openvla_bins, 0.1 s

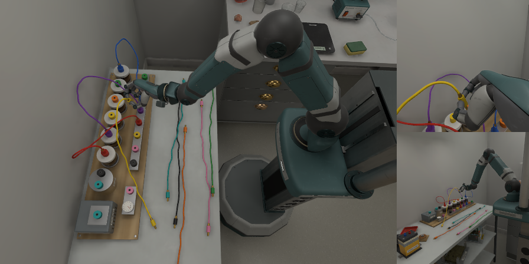R -256 -111 878, -75 52 41, -55 -83 7, 3, tips 18 33 107, 18 56 108, 7 45 63. Base. Camera 994, 6 -44 -90

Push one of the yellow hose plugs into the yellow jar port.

115 129 134 110 121 137 0 128 128 128 128 128 128 128 128 128 128 128 128
